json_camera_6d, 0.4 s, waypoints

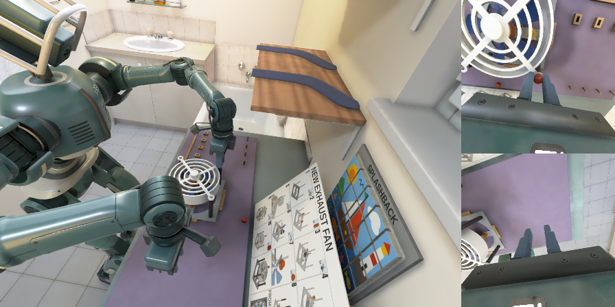R -119 227 473, -7 74 66, -17 65 -74, 25. L -36 29 772, -7 75 66, 24 -63 74, 19. Base. Camera 675, 7 -74 -66
{"right": {"position": [-0.119, 0.227, 0.473], "rotation": [0.983, 0.167, -0.078, -0.169, 0.646, -0.744], "gripper": 0.025}, "left": {"position": [-0.036, 0.029, 0.772], "rotation": [-0.969, -0.207, 0.133, 0.236, -0.629, 0.740], "gripper": 0.019}, "base": [0.000, 0.000, 0.000]}

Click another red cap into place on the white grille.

{"right": {"position": [-0.119, 0.227, 0.474], "rotation": [0.983, 0.167, -0.078, -0.169, 0.646, -0.744], "gripper": 0.025}, "left": {"position": [-0.035, 0.021, 0.765], "rotation": [-0.969, -0.208, 0.132, 0.236, -0.630, 0.740], "gripper": 0.025}, "base": [0.000, 0.000, 0.000]}
